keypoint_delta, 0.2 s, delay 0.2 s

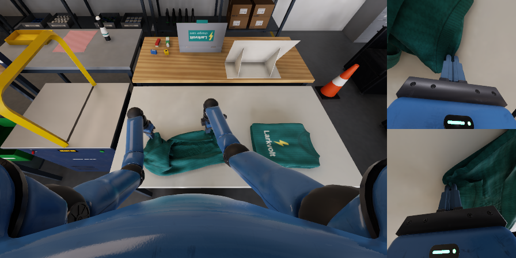R 91 830 470, 0 99 -12, 20 -12 -97, 3. L -267 830 432, 13 99 -3, -95 13 30, 5. Base. Head 0 60. Camera 846, 0 86 50, 100 0 0

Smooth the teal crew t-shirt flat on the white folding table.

R505496502501498495499500504 L502483505494501499503501500 B500500500
